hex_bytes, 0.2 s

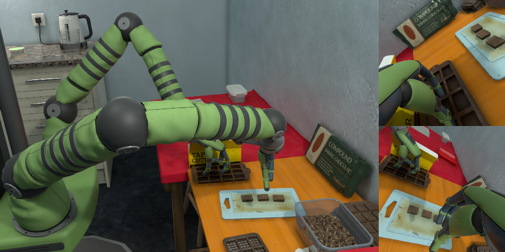R 203 581 916, 5 100 -2, 25 1 97, 36, tips 15 16 146, 23 66 144, 6 66 143. L 61 699 1183, 0 100 0, -100 0 -8, 32, tips 15 -7 146, 15 -72 144, 6 -36 67. Camera 718, -2 40 92, 100 4 0

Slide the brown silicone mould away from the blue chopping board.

8007FE800800800801B148008008008008008008008008008027FF800800800801DC4800800800800800800800800800
